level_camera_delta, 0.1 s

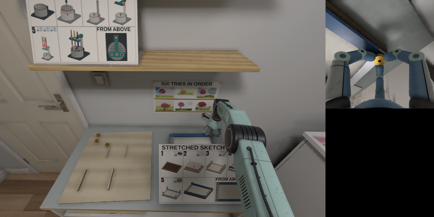R 334 731 627, 0 100 1, 98 0 18, 21, tips 0 -19 132, 16 9 132, -16 9 131. Base. Camera 771, 0 63 78, 100 0 0

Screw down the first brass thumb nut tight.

R501502499500500500501t500498500i502501500m498501500 B500500500
